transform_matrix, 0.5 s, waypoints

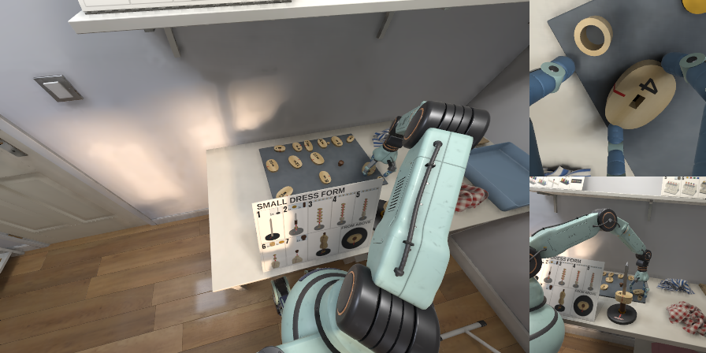R 428 -447 31, -5 -5 -100, 77 64 -7, 90, tips 0 -52 147, 48 24 147, -47 24 147. Base. Camera 42 194 725, 55 -13 -82, -22 -97 0
matrix: -0.640 0.767 -0.050 0.428 0.769 0.637 -0.053 -0.447 -0.009 -0.072 -0.997 0.031; gripper: 0.090; thumb: 0.000 -0.052 0.147; index: 0.048 0.024 0.147; middle: -0.047 0.024 0.147
base: 0.000 0.000 0.000

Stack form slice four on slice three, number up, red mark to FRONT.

matrix: -0.338 0.939 -0.066 0.350 0.941 0.337 -0.029 -0.422 -0.005 -0.072 -0.997 0.212; gripper: 0.075; thumb: 0.000 -0.051 0.147; index: 0.040 0.023 0.147; middle: -0.040 0.023 0.147
